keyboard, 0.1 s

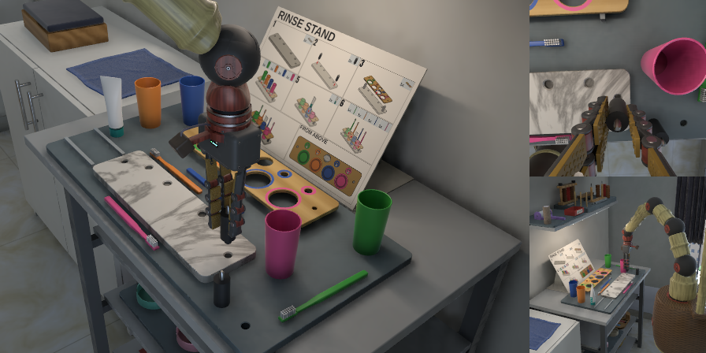R -32 581 730, 0 100 0, 64 0 -77, 24. Base. Camera 1519, 3 56 83, 100 -5 0

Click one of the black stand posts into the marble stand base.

> d1 f6 x24
